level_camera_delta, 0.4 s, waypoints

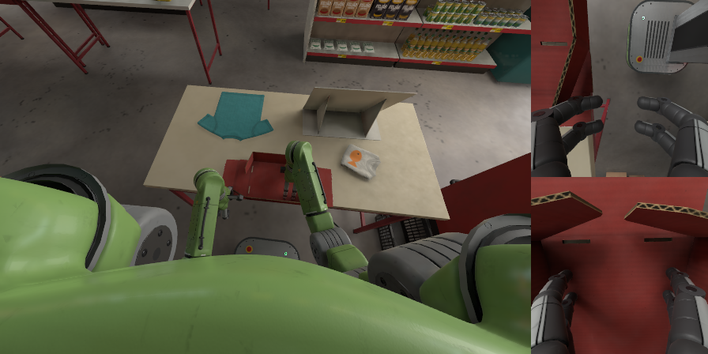R 114 763 330, 0 100 0, -11 0 -99, 126, tips 19 -74 146, 18 74 147, -18 74 147, -18 -74 147. L -172 750 215, 0 100 1, -10 1 -99, 42, tips 18 29 131, 18 -29 131, -18 -29 131, -18 29 131. Base. Camera 777, 0 91 42, 100 0 0

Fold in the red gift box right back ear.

R501507498500500500491t500503501i500496502m500497502r500501500 L520500526500500500501t500500500i500500500m500500499r500500500 B500500500
